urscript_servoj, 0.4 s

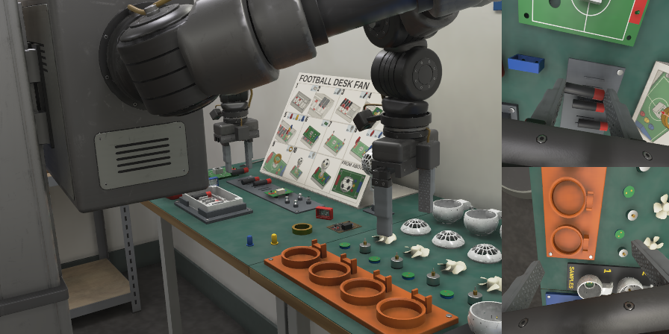R joints 110 36 -114 132 -71 5 -109, 410 -240 151, 0 0 -100, 93 37 0, 110. L joints 97 60 -121 81 -66 7 22, 501 549 46, 0 0 -100, 100 2 0, 49. Torso joints 724. Base. Camera -164 -937 469, 41 87 -25, 90 -44 -6
servoj([1.9270, 0.6316, -1.9872, 2.2957, -1.2365, 0.0857, -1.8984]) # right
rq_move(0) # right
servoj([1.6960, 1.0487, -2.1067, 1.4062, -1.1552, 0.1253, 0.3838]) # left
rq_move(142) # left
set_torso([0.724])
set_base([0.000, 0.000, 0.0000])

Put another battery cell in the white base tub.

servoj([1.9222, 0.6305, -1.9892, 2.2936, -1.2351, 0.0805, -1.8999]) # right
servoj([1.8436, 1.0988, -2.1912, 1.6063, -1.1888, 0.1045, -0.0922]) # left
rq_move(160) # left
set_torso([0.726])
